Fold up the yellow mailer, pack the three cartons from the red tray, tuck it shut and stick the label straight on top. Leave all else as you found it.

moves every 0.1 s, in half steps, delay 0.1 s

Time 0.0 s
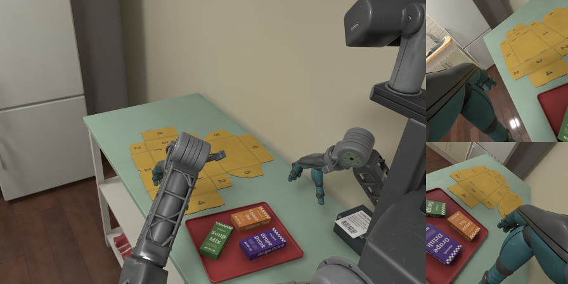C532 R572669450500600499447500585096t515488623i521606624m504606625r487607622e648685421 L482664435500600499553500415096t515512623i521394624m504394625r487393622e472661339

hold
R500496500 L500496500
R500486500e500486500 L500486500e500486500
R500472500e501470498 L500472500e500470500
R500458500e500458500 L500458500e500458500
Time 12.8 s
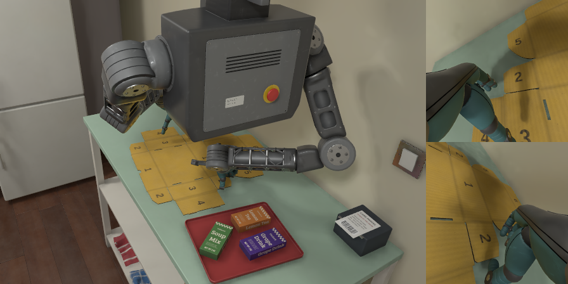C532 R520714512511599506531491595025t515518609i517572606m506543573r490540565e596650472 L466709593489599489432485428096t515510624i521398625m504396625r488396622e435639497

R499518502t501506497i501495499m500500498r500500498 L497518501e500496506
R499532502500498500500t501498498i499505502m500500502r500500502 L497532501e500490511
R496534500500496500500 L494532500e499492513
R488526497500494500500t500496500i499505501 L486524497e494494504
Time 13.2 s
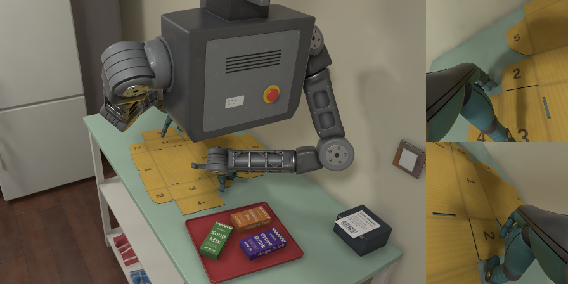C532 R520719512511599506530491595026t516519607i516575608m506543574r490540566e595651473 L465714593489599489432485428096t515510624i521398625m504396625r488396622e435638499

R475514492501488498500 L474514489e479498494
R466508484501484498500 L463510481e469502485
R464506481500484500500 L460510477m499502501e472506484
R472506484502488501500t504495501 L464508477m498505501
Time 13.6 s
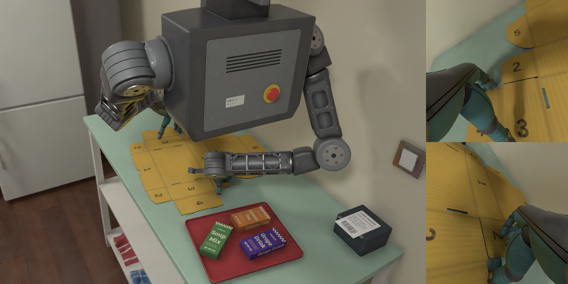C532 R514720510510599507521491597025t513520606i516577607m506543574r490540566e593653474 L460715591490599490432486428096t515510624i521398625m505392624r488396622e430638496

R476506486503488499500t505495501 L466508478m498507501
R471506482503486499500t505494501 L459508475
R463508479502484501500t505494501 L451508472m499508502
R462508476502482501500t505494501 L444508467m500508502
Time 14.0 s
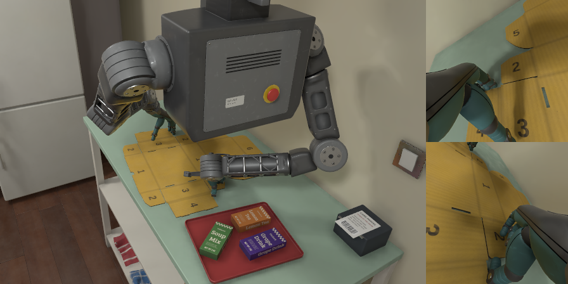C532 R509720508510599510511489599026t514519606i516577607m506543574r490540566e591654475 L453715588491599490432487428096t515510624i521398625m504394624r488396622e425639492

R457508474503480499500t506494501 L440508463
R452508470503476499500t506493501 L435508459m500508502
R448508468503476499500 L431508457
R448508468503476499500t506494500 L431508457
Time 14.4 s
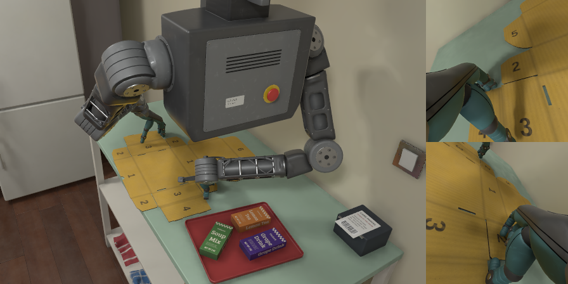C532 R500719504508599512495489599028t515517607i516577607m506543574r490540566e587655476 L442715581491599491432487428096t515510624i521398625m504397625r488396622e417641485

R448510468502476501500t506494500 L431510457
R449510471502476501500t506494500 L433510458
R455510473503478499500t507495500e478512513 L438510462
R457510472504480502500 L441508463
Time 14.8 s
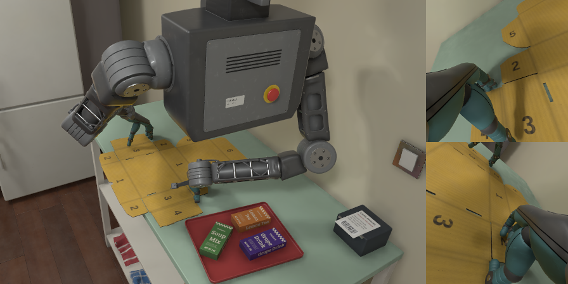C532 R490719499506599513479488597030t515516607i516577607m506543574r490540566e582657477 L430715575491599491432487428096t515510624i521398625m504397625r488396622e411641478

R465510475504482502500 L449508466
R470510477502484501500t507497499 L456510469
R475512481502488501500 L465510475m499505501
R478510485503492499500 L469510476
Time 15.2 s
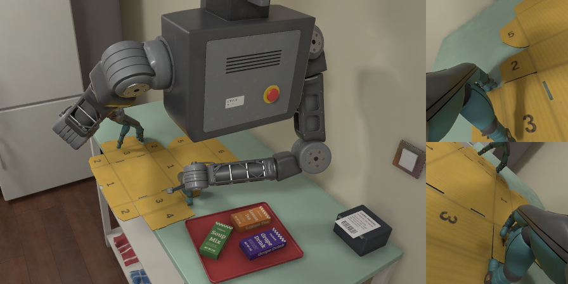C532 R484719495504599514468488594029t516516607i516577607m506543574r490540566e579658478 L422715570491599491432487428096t515510624i521398625m504397625r488396622e407640474

R482510486503492499500 L472510478
R484510487502494501500 L475508481
Rt505497499
hold
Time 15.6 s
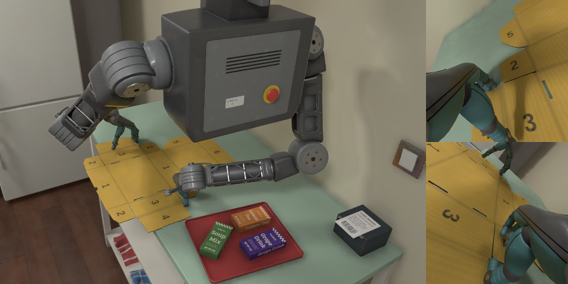C532 R481719494504599515464487592029t517516607i516577607m506543574r490540566e578659478 L418715568491599491432487428096t515510624i521398625m504397625r488396622e406640472

L495510491
hold
R501508498 L497506492
R508504501t504497499 L502494494
R517500507 L512482492497498503500
R524498510504500502500 L535478473503496499500
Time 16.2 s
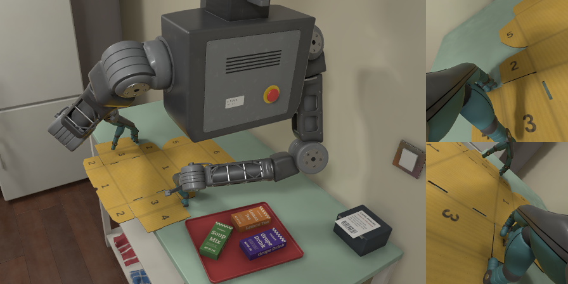C532 R482719494503599515464487592029t520516607i516577607m506543574r490540566e579658479 L419713568490599490432485428095t515510624i521398625m503401626r488396622e405640471

R525498512t499498499 L554486446507494494500m501497499
R517498507t498498499 L568500424511492489500m501495499
Rt497500499 L566506423511490489500
Rt497501499 L553516437508492490500
